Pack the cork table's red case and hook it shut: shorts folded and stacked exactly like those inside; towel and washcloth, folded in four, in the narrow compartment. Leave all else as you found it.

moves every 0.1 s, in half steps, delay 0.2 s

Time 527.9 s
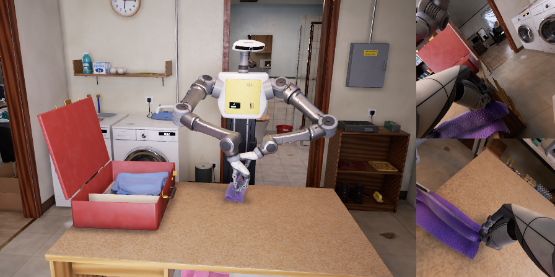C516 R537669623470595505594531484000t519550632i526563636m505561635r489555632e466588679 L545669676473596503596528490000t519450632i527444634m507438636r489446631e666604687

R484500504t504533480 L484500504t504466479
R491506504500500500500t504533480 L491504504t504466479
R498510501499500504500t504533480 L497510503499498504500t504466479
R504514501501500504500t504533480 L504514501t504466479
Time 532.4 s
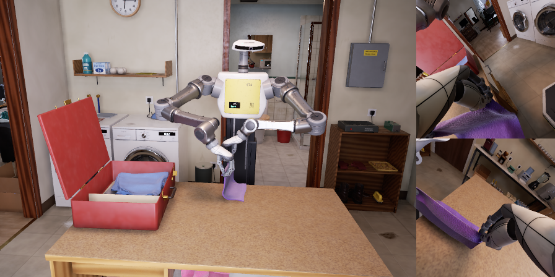C516 R521651624497600500599503483000t519550632i526563636m506561635r489555632e441584691 L530651677497600501599503490000t519450632i527444634m507438636r489447631e644597671

R478508504t504533480 L480510505499500498500t504466479
R480508505499500498500t504533480 L480510505499500498500t504466479
R482510503499500496500t504533480e495504505 L482510505499500498500t504466479
R486514505t504533480 L484512504501500498500t504466479
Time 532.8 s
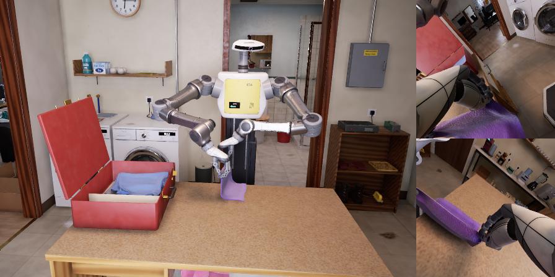C516 R517653625499600500599501483000t519550632i526563636m506561635r489555632e439585693 L525653677499600500600501490000t519450632i527444634m507438636r489447631e638599670

R489516503t504533480 L489514503t504466479
R493516502t504533480 L495516503t504466479
R499516502t504533480 L499518504t504466479
R506516502499500502500t504533480 L503518503499500502500t504466479
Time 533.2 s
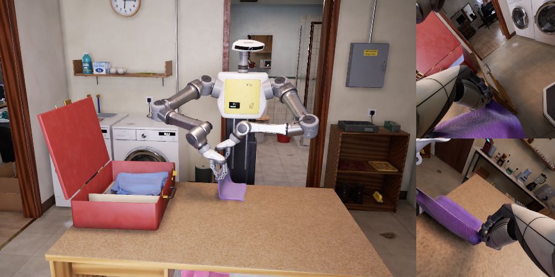C516 R514657625500600500599500483000t519550632i526563636m506561635r489555632e438586695 L523656678500600501600500490000t519450632i527444634m507438636r489447631e635601670

R510514501500500506500t504533480 L510516501500500506500t504466479
R515514500501500511500t504533480 L516514500499500510500t504466479
R520512501501500513500t504533480 L521514500501500513500t504466479
R520514501501500513500t504533480 L523516500501500513500t504466479
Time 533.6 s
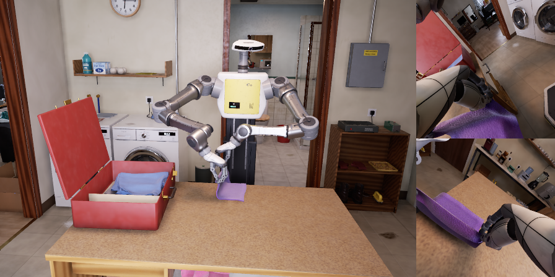C516 R515660625498600500599502483000t519550632i526563636m506561635r489555632e439587694 L523660678497600501599503490000t519450632i527444634m507438636r489447631e636603672

R521512500501500511500t504533480 L523514500501500511500t504466479
R521514500501500511500t504533480 L523514500501500511500t504466479
R521514500502500509500t504533480 L521514500502500509500t504466479
R521516500502500509500t504533480 L520516501500500506500t504466479
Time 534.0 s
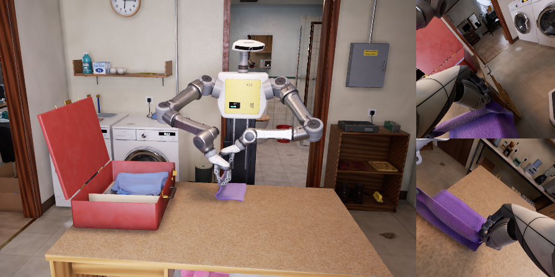C516 R519663624489599502598512483000t519550632i526563636m506561635r489555632e445588690 L528663677488599501599512490000t519450632i527444634m507438636r489447631e645607677

R521514500502500509500t504533480 L520516501500500506500t504466479
R523514500500500508500t504533480 L520516501500500506500t504466479
R522514502500500508500t504533480 L521514500500500506500t504466479
R520514501500500508500t504533480 L521516500500500506500t504466479
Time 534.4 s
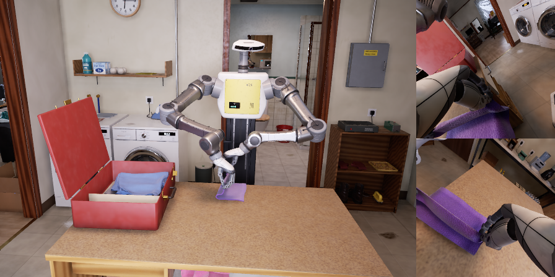C516 R523667624483598503597518484000t519550632i526563636m506561635r489555632e450589687 L532667677483599502598517490000t519450632i527444634m507438636r489447631e651609680

R521514500500500506500t504533480 L523516500500500506500t504466479
R521514500500500506500t504533480 L521516500502500507500t504466479
R521514500502500509500t504533480 L520514501502500509500t504466479
R518512501502500509500t504533480 L518514501t504466479
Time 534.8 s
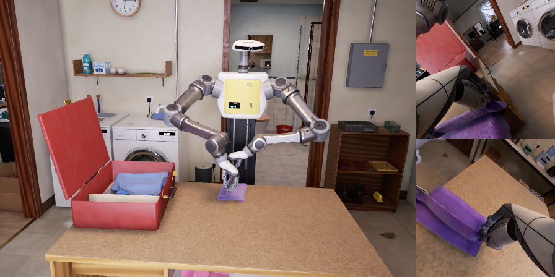C516 R527670624478597504596523483000t519550632i526563636m506561635r489555632e456590684 L536670676479598503597521490000t519450632i527444634m507438636r489447631e656609683

R518512501500500506500t504533480 L518512501501498504500t504466479
R516510500499500504500t504533480 L515510500501500504500t504466479
R515508500499500504500t504533480 L515510500499500504500t504466479
R515508500501500504500t504533480 L515510500499500504500t504466479
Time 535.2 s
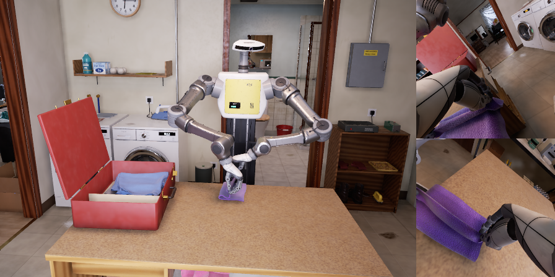C516 R531673623473596504595527484000t519550632i526563636m506561635r489555632e461591682 L539673676475597503596526491000t519450632i527444634m507438636r489447631e659609685

R515508500500500506500t504533480 L516510502t504466479
R516508500t504533480 L516508502501500504500t504466479
R514508502501500504500t504533480 L514510502t504466479
R514510502501500504500t504533480e530500490 L515510500501500504500t504466479
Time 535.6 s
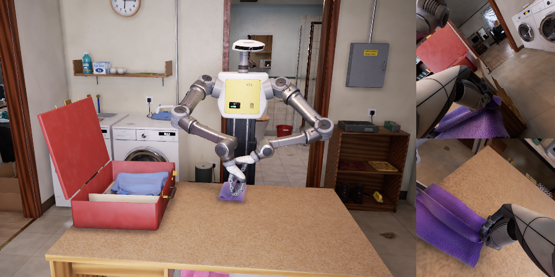C516 R534675623470595505594530484000t519550632i526563636m506561635r489555632e465592681 L542675676473596503596528491000t519450632i527444634m507438636r489447631e661608686

R516510500500500506500t504533480 L515510500t504466479
R510506501t504533480 L512506501499500504500t504466479
R506502502t504533480 L505502504499500502500t504466479
Rt504533480 Lt504466479
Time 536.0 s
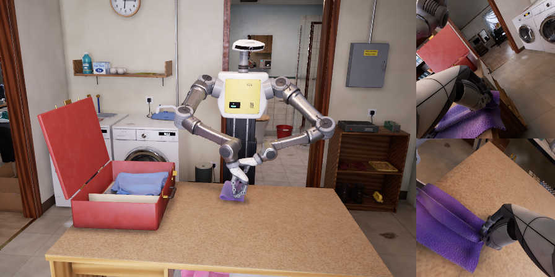C516 R537677623467594506593534484000t519550632i526563636m506561635r489555632e470592679 L545677675469595503595531491000t519450632i527444634m507438636r489447631e664606687

Rt504533480 Lt504466479
Rt504533480 Lt504466479
Rt504533480 Lt504466479
Rt504533480 Lt504466479
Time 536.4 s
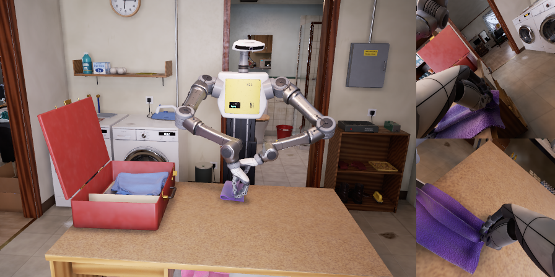C516 R537677623467594505593534484000t519550632i526563636m506561635r489555632e470592679 L545677675469595503595531491000t519450632i527444634m507438636r489447631e664606687

Rt504533480 Lt504466480
Rt503528484i495477490m500489495r500501500 Lt503472484i494517492m499514494r500499500
Rt500511495i497486495m500494498r500504500 Lt501488495i496508497m499508497r500496500
Rt498494502i498496499m501499500r500506500 Lt499506501i496497500m499502499r500493500
Rt498490502i499498499m501500500r500505500 Lt498510502i497493501m500501499r500494500
Rt498489503i498497499 Lt498511502r500496500
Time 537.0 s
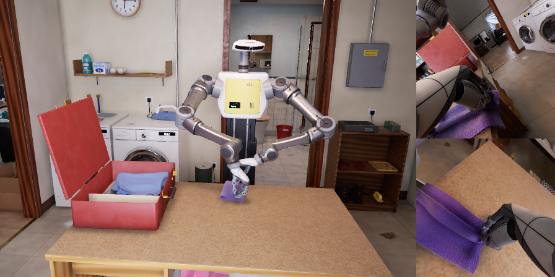C516 R537677623467594505593534484000t519549632i527563636m506561635r489557632e470592679 L545677675469595503595531491000t518451633i527444635m506438636r489444631e664606687

Ri499497499 Lt499508502i500498501
Rt499493501i500501500m500502500r500503500 Lt499504500i499497500m500498500r500497500
R499498504t500498499i500502500 Lt500501500i499498500
Rt500501499
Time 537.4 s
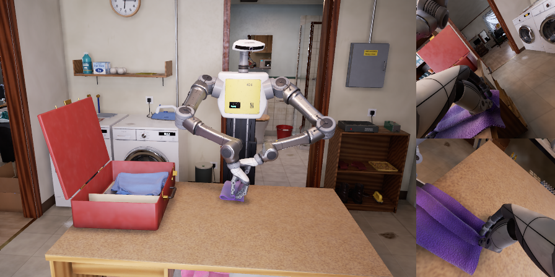C516 R537677623467594505593534484006t516538635i525561635m507561635r489561632e470592679 L545677676469595503595531491006t517461635i526439635m507439635r489439631e664606687

Li500499500m500499500r500499500
Rt500499500i500503500m500502500r500502500 Lt500502500i500497500m500497500r500498500
Lr500498500
hold
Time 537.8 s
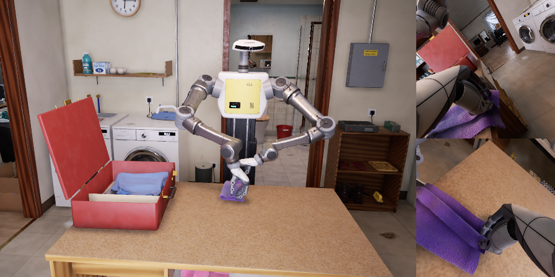C516 R537677623466594505593534484009t516537634i525563635m506563635r489564632e470592679 L545677676469595503595531491009t516463635i525437635m507437635r489436631e664606687

hold
Rt500498500i500503500m500503500r500503500 Lt500502500i500498500m500498500r500497500
hold
R499496502i500502500
Ri500499500m500499500r500500499
